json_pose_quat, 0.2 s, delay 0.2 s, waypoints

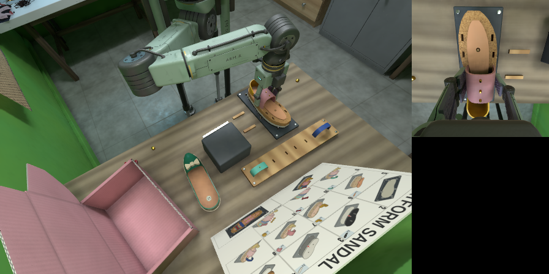R 536 155 864, -1 0 -100, 28 -96 0, 53. Base. Camera 945 -101 1441, -48 2 -88, 24 96 -11
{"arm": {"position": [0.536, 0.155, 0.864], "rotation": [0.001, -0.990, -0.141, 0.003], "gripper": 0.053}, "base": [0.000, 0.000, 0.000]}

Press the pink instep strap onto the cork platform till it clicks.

{"arm": {"position": [0.536, 0.155, 0.863], "rotation": [-0.001, -0.990, -0.143, 0.005], "gripper": 0.064}}
